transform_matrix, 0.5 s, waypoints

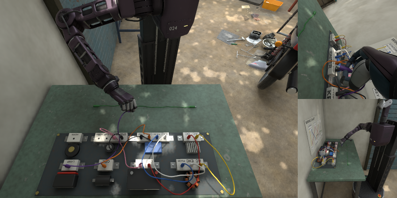R 384 -320 102, 55 -2 -83, 59 72 37, 2, tips 15 27 91, 16 45 92, 6 39 52, -8 36 46, -18 35 42. Base. Camera 688 -334 636, -54 17 -83, 31 95 0
matrix: -0.594 0.587 0.550 0.384 0.692 0.721 -0.023 -0.320 -0.410 0.367 -0.835 0.102; gripper: 0.002; thumb: 0.015 0.027 0.091; index: 0.016 0.045 0.092; middle: 0.006 0.039 0.052; ring: -0.008 0.036 0.046; little: -0.018 0.035 0.042
base: 0.000 0.000 0.000

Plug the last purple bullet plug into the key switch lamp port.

matrix: -0.544 0.121 0.830 0.403 0.222 0.975 0.004 -0.393 -0.809 0.186 -0.557 0.106; gripper: 0.000; thumb: 0.018 0.047 0.079; index: 0.020 0.026 0.078; middle: 0.006 0.038 0.053; ring: -0.008 0.036 0.047
